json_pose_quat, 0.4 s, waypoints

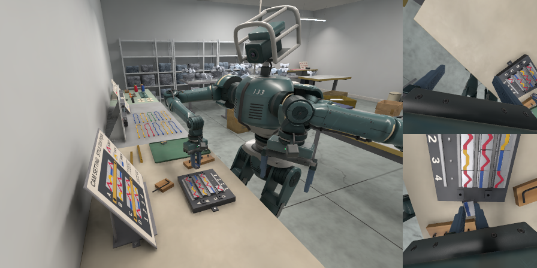R 335 -95 73, 0 0 -100, 100 7 0, 21. L 297 349 232, 0 0 -100, 39 -92 0, 110. Base. Camera 752 634 574, -49 -79 -38, -85 53 0
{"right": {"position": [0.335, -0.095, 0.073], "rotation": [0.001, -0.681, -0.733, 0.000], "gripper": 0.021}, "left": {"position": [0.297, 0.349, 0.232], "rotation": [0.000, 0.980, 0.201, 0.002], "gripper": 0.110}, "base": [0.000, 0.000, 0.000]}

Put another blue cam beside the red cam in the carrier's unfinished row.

{"right": {"position": [0.320, 0.020, 0.074], "rotation": [0.002, -0.754, -0.657, -0.003], "gripper": 0.012}, "left": {"rotation": [0.001, 0.980, 0.201, 0.002]}}
